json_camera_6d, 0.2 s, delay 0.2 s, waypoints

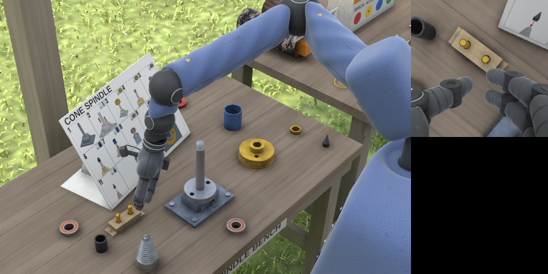R -174 169 1727, -23 81 54, 17 -52 84, 16, tips 0 -20 176, 15 18 178, -15 18 178. Base. Camera 1297, 1 -78 -62
{"arm": {"position": [-0.174, 0.169, 1.727], "rotation": [-0.960, -0.280, 0.017, 0.166, -0.518, 0.839], "gripper": 0.016, "thumb": [0.000, -0.020, 0.176], "index": [0.015, 0.018, 0.178], "middle": [-0.015, 0.018, 0.178]}, "base": [0.000, 0.000, 0.000]}

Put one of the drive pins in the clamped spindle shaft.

{"arm": {"position": [-0.200, 0.186, 1.748], "rotation": [-0.957, -0.291, 0.011, 0.165, -0.509, 0.845], "gripper": 0.016, "thumb": [0.000, -0.021, 0.176], "index": [0.015, 0.018, 0.178], "middle": [-0.015, 0.018, 0.178]}, "base": [0.000, 0.000, -0.001]}
